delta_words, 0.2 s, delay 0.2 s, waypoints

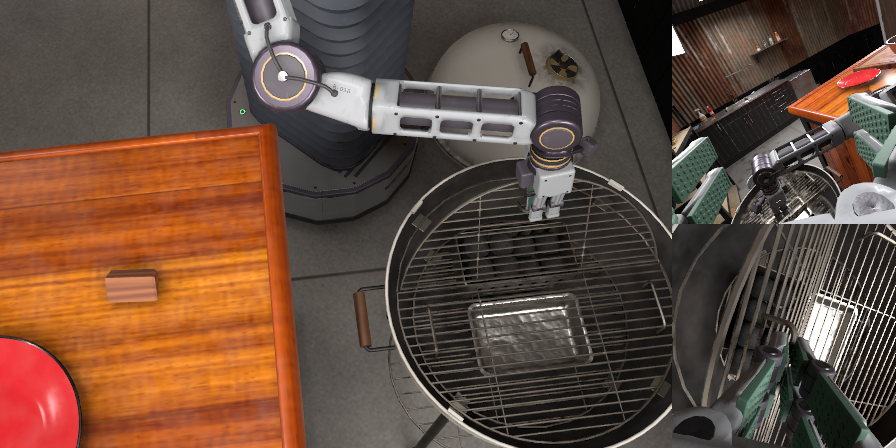R 350 1053 502, 16 97 -16, 13 -18 -97, 5. L 250 612 855, -33 7 -94, -93 15 34, 112. Camera 1927, -1 91 41, 100 1 0

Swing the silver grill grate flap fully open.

R right 7 up 12 near 74 tipaway 1 cw 1 close 5 L near 1
